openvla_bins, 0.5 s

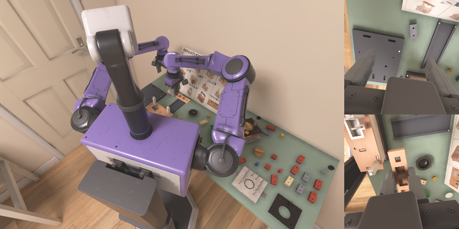R 17 -124 959, 6 63 77, 66 -61 44, 25. L -49 -270 1118, 5 62 78, 72 52 -46, 94. Base. Camera 865, -5 -63 -78

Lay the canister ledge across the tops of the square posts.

60 138 139 129 132 133 0 128 128 128 128 128 128 255 128 128 128
